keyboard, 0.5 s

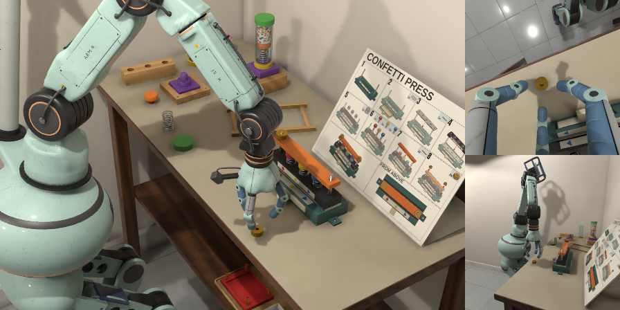R 55 1059 1219, 0 100 0, 35 0 94, 54, tips 0 -35 147, 30 17 146, -31 17 147. Camera 1895, 0 59 81, 100 0 0

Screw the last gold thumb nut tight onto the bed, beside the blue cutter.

> d1 f36 s2 x18 thumb 0 9 0 index -6 -4 -1 middle 8 -5 0
